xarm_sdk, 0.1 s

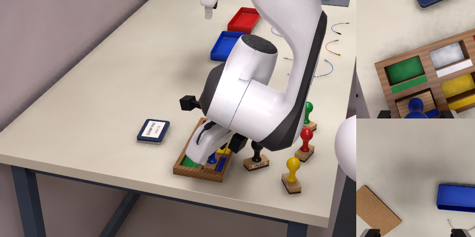R 591 -278 185, 7 6 -100, 17 -98 -5, 80. L 428 184 52, 32 -9 -94, -27 -96 0, 56. Camera 121 1142 727, 32 -80 -51, -93 -37 -1
right.set_servo_cartesian([591.2, -277.6, 185.2, -177.1, -4.4, 9.5])
right.set_gripper_position(850)
left.set_servo_cartesian([427.7, 184.3, 52.4, -180.0, -19.2, -15.6])
left.set_gripper_position(595)

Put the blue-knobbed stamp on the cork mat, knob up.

left.set_servo_cartesian([430.5, 183.0, 42.4, -180.1, -19.2, -15.8])
